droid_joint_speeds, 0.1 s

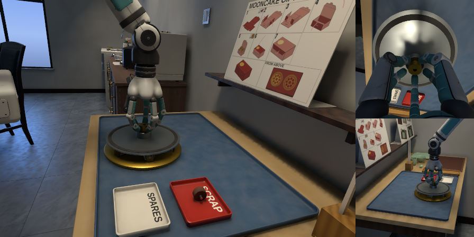R joints 21 20 122 0 38 33, 466 -159 93, -1 0 -100, 58 -81 0, 40, tips 0 -28 147, 26 -9 147, 16 23 146, -16 23 147, -27 -9 147. Torso joints 653. Camera 160 -697 342, 59 73 -34, 79 -61 7

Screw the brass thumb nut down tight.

[0.00, -0.01, 0.01, -0.01, 0.00, -1.94, 0.74, 0.000, 0.000, 0.000, 0.000, 0.000, 0.000, 0.000, 0.000, 0.000, 0.000, 0.000, 0.000, 0.000, 0.000, 0.000, 0.000]
